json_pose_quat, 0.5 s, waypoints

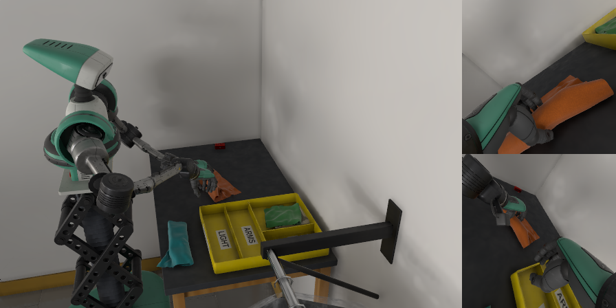R 411 -156 131, 6 8 -100, 71 70 10, 26, tips 15 26 124, 21 68 125, 4 67 125, -13 68 122, -28 69 109. L 469 78 33, 38 11 -92, -89 -23 -40, 42, tips 17 -5 124, 21 -62 127, 4 -60 126, -13 -58 122, -28 -55 109. Base. Camera 246 -1619 1069, 17 87 -47, 98 -20 -3
{"right": {"position": [0.411, -0.156, 0.131], "rotation": [0.014, 0.384, 0.922, 0.047], "gripper": 0.026, "thumb": [0.015, 0.026, 0.124], "index": [0.021, 0.068, 0.125], "middle": [0.004, 0.067, 0.125], "ring": [-0.013, 0.068, 0.122], "little": [-0.028, 0.069, 0.109]}, "left": {"position": [0.469, 0.078, 0.033], "rotation": [0.163, -0.775, 0.599, -0.120], "gripper": 0.042, "thumb": [0.017, -0.005, 0.124], "index": [0.021, -0.062, 0.127], "middle": [0.004, -0.060, 0.126], "ring": [-0.013, -0.058, 0.122], "little": [-0.028, -0.055, 0.109]}, "base": [0.000, 0.000, 0.000]}

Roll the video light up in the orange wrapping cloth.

{"right": {"thumb": [0.015, 0.025, 0.125], "middle": [0.004, 0.067, 0.126]}, "left": {"position": [0.472, 0.079, 0.032], "rotation": [0.080, -0.779, 0.620, -0.061], "gripper": 0.027, "thumb": [0.016, -0.029, 0.122], "index": [0.020, -0.049, 0.123], "middle": [0.004, -0.052, 0.123], "ring": [-0.013, -0.055, 0.121], "little": [-0.028, -0.054, 0.109]}}
